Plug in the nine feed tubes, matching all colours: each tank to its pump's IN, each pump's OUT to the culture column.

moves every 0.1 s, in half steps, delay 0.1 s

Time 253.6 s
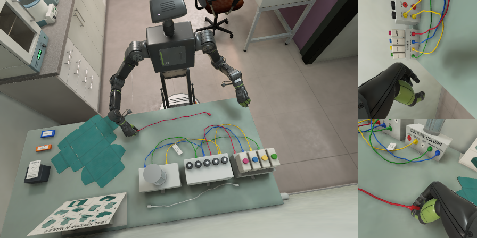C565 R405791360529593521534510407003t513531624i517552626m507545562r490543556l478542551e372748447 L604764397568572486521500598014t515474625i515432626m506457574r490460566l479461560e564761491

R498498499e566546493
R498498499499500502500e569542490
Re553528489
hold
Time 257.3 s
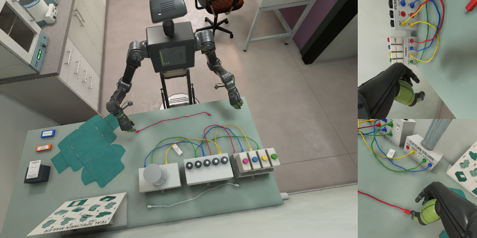C565 R405770361511599513533509406014t515527625i515567625m506543574r490541566l478539560e383756442 L591768395568572486521500598014t515474625i515432626m506457574r490460566l479461560e554765490

R507516506485498531500 L435518495500510500500e495496519
R507516506483498531500 L437520495500512500500e488498520
R507516506483496531500 L436518497500512500500e491498516
R507518506485496531500 L435518497500514500500e506494516
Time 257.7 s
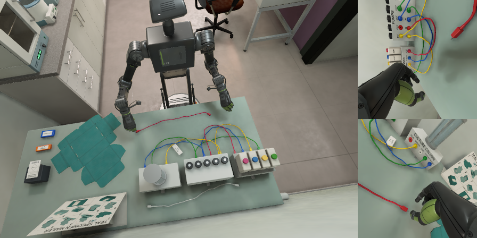C565 R405774362487599501533506406014t515527625i515567625m506543574r490541566l478539560e384757448 L576772393567572482526500596014t515474625i515432626m506457574r490460566l479461560e550765493

R505518505485498531500 L436520497500514500500e500496515
R505518503485498531500 L438522498500514500500
R505518503485498531500 L436520497500514500500e489498511
R505518503485498531500 L436520499500512500500e504496509
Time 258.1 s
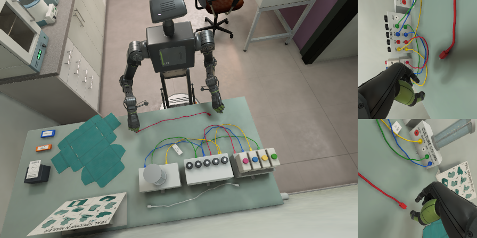C565 R406778362464593490534503406014t515527625i515567625m506543574r490541566l478539560e385759454 L562776392565571475536500593014t515474625i515432626m506457574r490460566l479461560e548765496

R505518503485498531500 L437522502499512502500e500496508
R505518503486498529500 L441524503499514502500
R503518503486498527500 L443522503500512500500e494498509
R503516503490498520500 L451518505500510500500e506498502
